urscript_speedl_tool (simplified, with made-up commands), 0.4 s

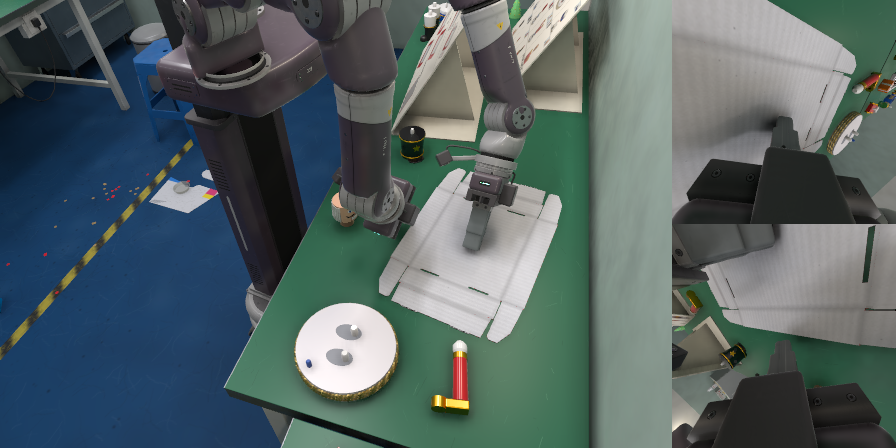R 57 624 626, 28 79 55, -44 62 -65, 0. L 173 645 568, -30 79 -54, -39 -62 -68, 0. Base. Camera 661, -8 71 70, 99 11 0

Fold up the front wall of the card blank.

right: speedl(in_tool([0.017, 0.027, 0.036, 0.00, 0.00, 0.00]), a=5)
right: rq_move(254)
left: speedl(in_tool([0.000, 0.000, 0.000, 0.00, 0.00, 0.00]), a=5)
left: rq_move(255)
set_base([0.000, 0.000, 0.000])
